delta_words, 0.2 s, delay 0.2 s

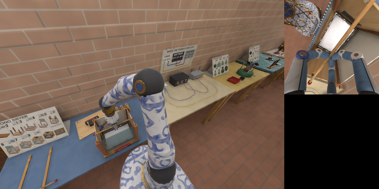R -200 635 364, 0 100 1, -50 -1 87, 4, tips 0 -14 132, 6 5 133, -7 4 133. Base. Camera 1616, 0 67 74, 100 0 0

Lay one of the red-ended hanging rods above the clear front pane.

R right 1 down 8 near 1 tipaway 0 close 4t500504497i493495494m508498494 B500500500
